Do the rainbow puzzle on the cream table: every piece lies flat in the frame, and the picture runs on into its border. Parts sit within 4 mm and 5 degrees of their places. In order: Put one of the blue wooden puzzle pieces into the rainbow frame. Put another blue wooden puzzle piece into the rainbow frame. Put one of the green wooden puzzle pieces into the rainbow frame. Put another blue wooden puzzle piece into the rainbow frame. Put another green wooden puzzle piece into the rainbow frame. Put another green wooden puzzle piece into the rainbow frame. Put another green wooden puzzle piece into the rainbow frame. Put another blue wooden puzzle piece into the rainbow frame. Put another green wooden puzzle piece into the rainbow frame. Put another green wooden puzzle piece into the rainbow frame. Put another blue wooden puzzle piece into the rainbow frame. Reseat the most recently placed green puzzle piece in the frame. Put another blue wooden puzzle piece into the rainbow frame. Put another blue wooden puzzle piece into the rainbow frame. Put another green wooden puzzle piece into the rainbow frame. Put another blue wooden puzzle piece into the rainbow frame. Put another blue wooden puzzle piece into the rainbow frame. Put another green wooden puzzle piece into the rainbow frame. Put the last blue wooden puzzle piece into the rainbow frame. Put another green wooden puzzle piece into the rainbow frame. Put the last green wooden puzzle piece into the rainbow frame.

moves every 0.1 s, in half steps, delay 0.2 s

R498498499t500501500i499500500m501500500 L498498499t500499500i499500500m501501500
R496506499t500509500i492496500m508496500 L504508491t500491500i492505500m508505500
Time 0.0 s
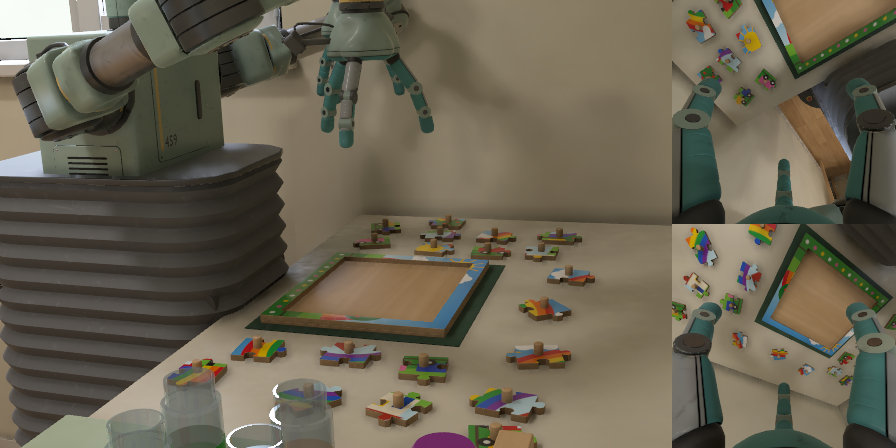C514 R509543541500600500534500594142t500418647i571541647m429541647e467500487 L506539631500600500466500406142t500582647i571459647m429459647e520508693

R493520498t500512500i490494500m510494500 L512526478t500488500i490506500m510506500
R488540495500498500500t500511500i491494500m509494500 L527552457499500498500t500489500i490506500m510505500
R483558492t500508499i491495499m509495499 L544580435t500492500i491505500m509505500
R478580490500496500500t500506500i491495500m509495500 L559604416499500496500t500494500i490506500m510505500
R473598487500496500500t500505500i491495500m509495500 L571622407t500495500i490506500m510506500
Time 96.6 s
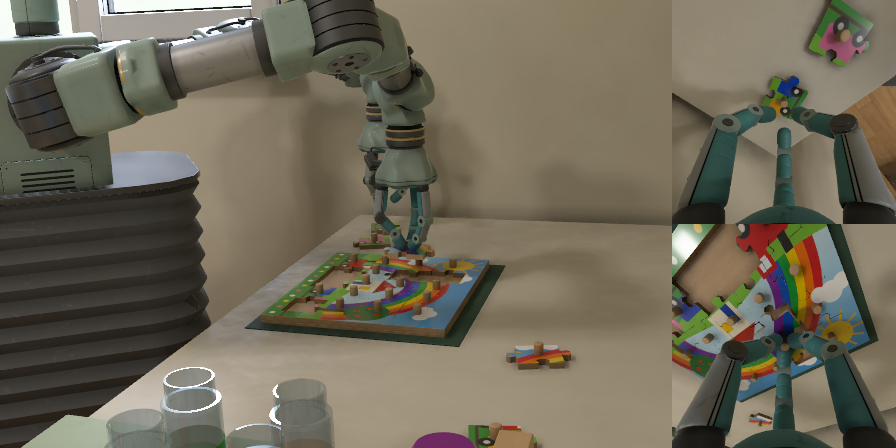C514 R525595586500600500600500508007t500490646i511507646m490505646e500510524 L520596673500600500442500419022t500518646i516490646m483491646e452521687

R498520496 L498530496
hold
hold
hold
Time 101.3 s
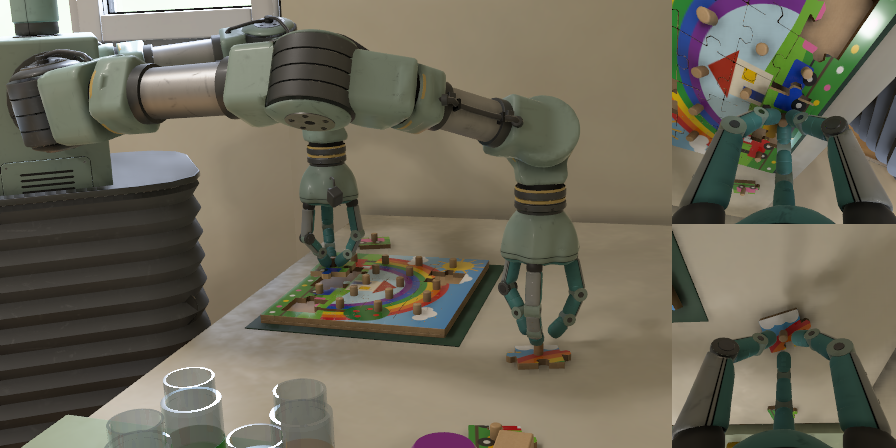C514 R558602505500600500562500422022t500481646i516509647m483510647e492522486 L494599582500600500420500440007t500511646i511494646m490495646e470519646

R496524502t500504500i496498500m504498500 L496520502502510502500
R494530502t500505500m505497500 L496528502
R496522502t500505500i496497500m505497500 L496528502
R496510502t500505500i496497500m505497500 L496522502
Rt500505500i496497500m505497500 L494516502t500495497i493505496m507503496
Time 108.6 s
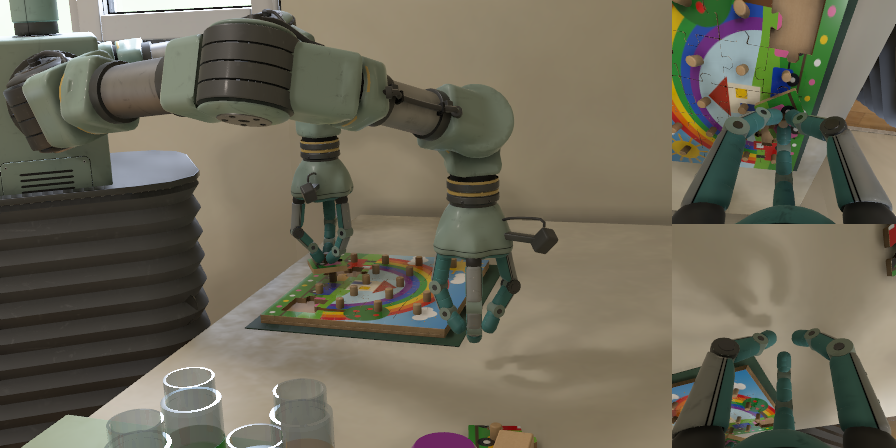C514 R537597487500600500407500463022t500481647i517510647m483510647e474519460 L490596573500600500402500481007t500510646i510495647m489494646e471517638

R493510332 L468506415500552498500
R492520358 L475508431500542498500
R493526390 L480510447500534498500i488505493
R495520430 L487508469
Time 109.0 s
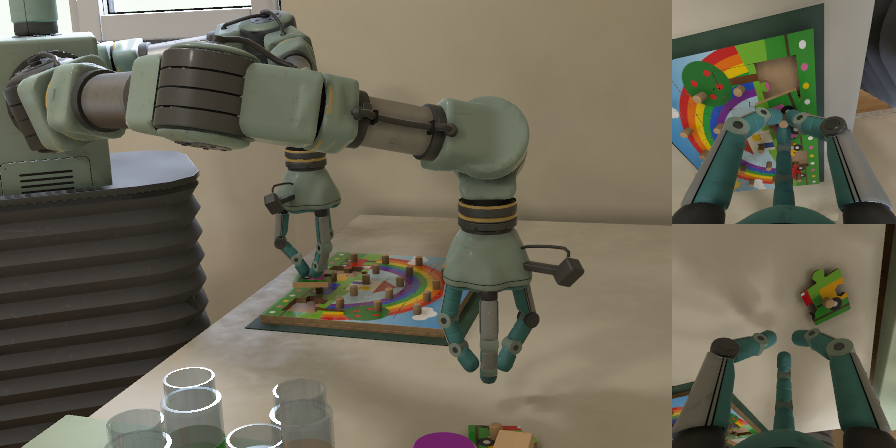C514 R536598464499600501407500462022t500481647i517510647m483510647e468523455 L486597561500600500400500507007t500510646i510495647m489494646e471517626

L491504484
hold
hold
hold
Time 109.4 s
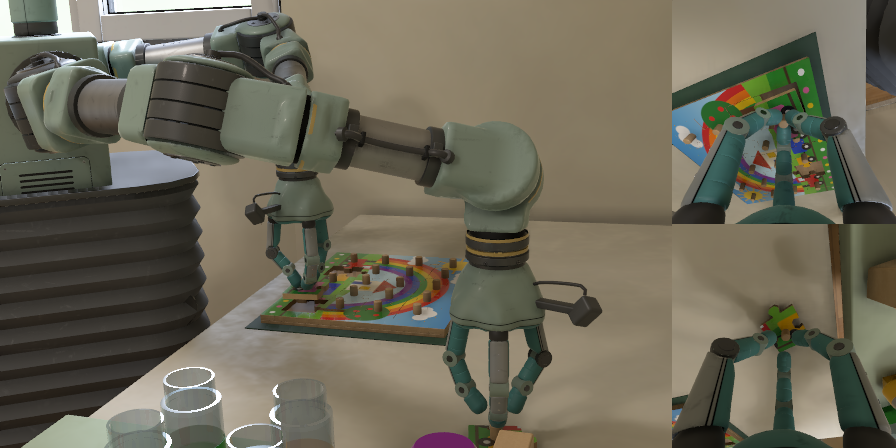C514 R536602452499600500407500462022t500481647i517510647m483510647e467524454 L484599555501600500402501519007t500510646i510495646m489493646e471518622

hold
hold
hold
R496496504 L496498504
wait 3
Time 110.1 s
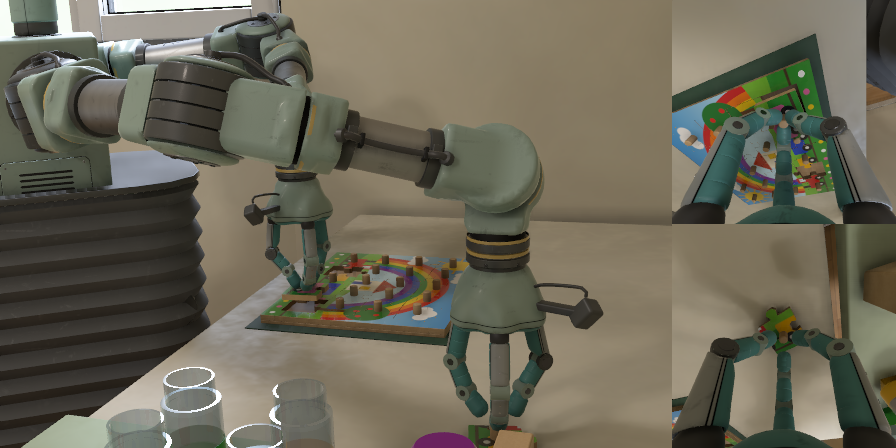C514 R536602452500600500407500462022t500481647i517510647m483510647e467524454 L484599555501600500402501519007t500510646i510495646m489493646e471518622

hold
R496512504 L496506502502506502500
R494526504t500504500i496498500m505497500 L496512500502508502500
R494530504t500505500i495497500 L494520500502508502500
R496522504t500505500m505497500 L496520500
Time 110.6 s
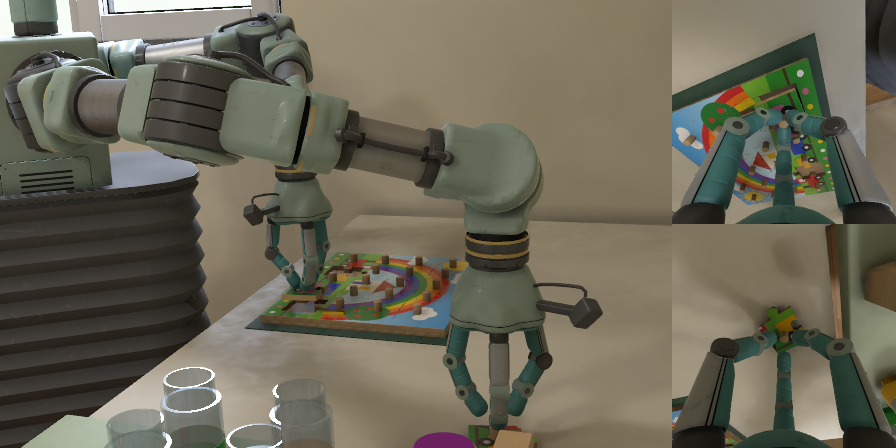C514 R536603453500600500407500462021t500482647i516509647m484509647e467525454 L484600556500600500402500520007t500510646i510495646m489493646e471518621

R496510502t500505500i495497499m506497499 L496520502
Rt500505500i495497499m506497499 L498518502500502500500
Rt500503500i497498500m503498500 L496516502
Rt500503498i496497497m504497497 L496512500
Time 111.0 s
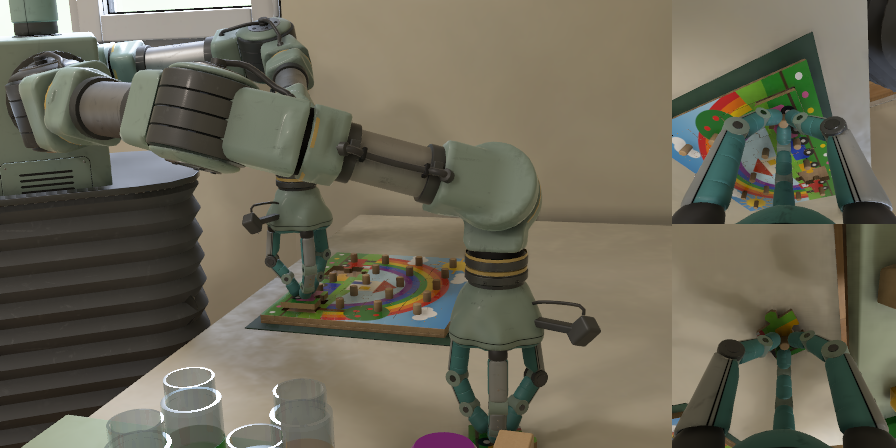C514 R536607453500600500407500462009t500488647i511507647m489506647e468526454 L484603556499600501403499522007t500510646i510495646m489493646e471521621

Rt500506496i491495494m508495494 L496510500
Rt500509495i488494493m512493493 L496508500t500495498m512507493
Ri489494494m511494494
Rt500508496
